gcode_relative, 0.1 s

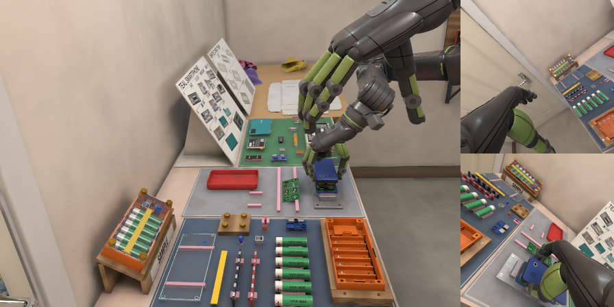R 405 -158 904, 0 0 -100, 100 0 0, 45, tips 15 17 124, 23 77 125, 7 77 125, -10 43 56, -22 42 51. L 419 274 1214, 0 0 -100, -100 0 0, 96, tips 15 12 123, 21 -106 124, 4 -106 125, -13 -107 122, -28 -104 102. Base. Camera 507 700 1368, 14 -90 -42, -99 -12 -7

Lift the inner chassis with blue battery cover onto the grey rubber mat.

T1 G91 G1 X6.7 Y2.0 Z0.0 A0.0 B0.0 C0.0 S30.8
